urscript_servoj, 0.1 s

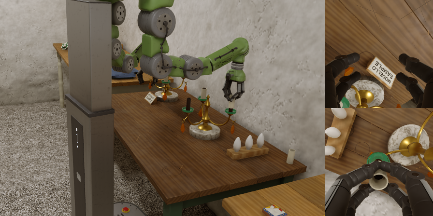R joints 1 3 67 40 121 146 12, 549 -206 228, -4 0 -100, -31 95 1, 0, tips 19 -4 147, 18 8 146, -18 6 145, -18 -7 145. L joints 30 -7 49 69 58 -145 -29, 441 407 160, 0 0 -100, -55 83 0, 63, tips 19 40 147, 18 -39 146, -18 -40 147, -18 40 146. Torso joints 775. Base. Camera -632 -1264 722, 55 76 -34, 82 -57 5
servoj([0.0189, 0.0439, 1.1703, 0.7053, 2.1136, 2.5549, 0.2129]) # right
rq_move(255) # right
set_thumb([0.019, -0.004, 0.147]) # right
set_index([0.018, 0.008, 0.146]) # right
set_middle([-0.018, 0.006, 0.145]) # right
set_ring([-0.018, -0.007, 0.145]) # right
servoj([0.5288, -0.1191, 0.8518, 1.2107, 1.0142, -2.5361, -0.4991]) # left
rq_move(127) # left
set_thumb([0.019, 0.040, 0.147]) # left
set_index([0.018, -0.039, 0.146]) # left
set_middle([-0.018, -0.040, 0.147]) # left
set_ring([-0.018, 0.040, 0.146]) # left
set_torso([0.775])
set_base([0.000, 0.000, 0.0000])

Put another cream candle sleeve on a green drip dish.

servoj([0.0195, 0.0580, 1.0984, 0.7265, 2.1472, 2.5090, 0.2485]) # right
set_thumb([0.018, 0.005, 0.142]) # right
set_index([0.018, -0.005, 0.141]) # right
set_middle([-0.018, -0.006, 0.140]) # right
set_ring([-0.018, 0.002, 0.141]) # right
servoj([0.5295, -0.1219, 0.8534, 1.2126, 1.0152, -2.5371, -0.4994]) # left
rq_move(126) # left
set_thumb([0.019, 0.039, 0.146]) # left
set_index([0.018, -0.040, 0.146]) # left
set_ring([-0.018, 0.039, 0.147]) # left
set_base([0.000, 0.000, -0.0005])
